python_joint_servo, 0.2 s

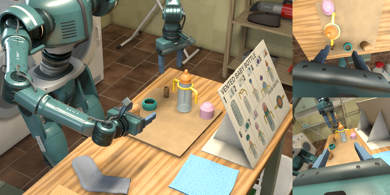R joints 82 48 -100 64 -6 75 -102, 540 -188 1064, -5 98 -21, 100 4 -5, 80. L joints 119 22 -119 91 118 -74 38, 479 92 1080, -1 -1 -100, -35 -94 1, 71. Torso joints 456. Base. Camera 1260 -1218 1951, -47 69 -55, 83 56 0
right.servo_j([1.425, 0.844, -1.747, 1.109, -0.109, 1.302, -1.778])
right.gripper.move(0.080)
left.servo_j([2.071, 0.389, -2.083, 1.593, 2.053, -1.285, 0.656])
left.gripper.move(0.071)
torso.move(0.456)
base.move(0.000, 0.000, 0.000)

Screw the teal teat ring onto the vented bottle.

right.servo_j([1.427, 0.759, -1.741, 1.139, -0.132, 1.198, -1.764])
left.servo_j([2.057, 0.365, -2.117, 1.729, 2.003, -1.176, 0.906])
left.gripper.move(0.074)
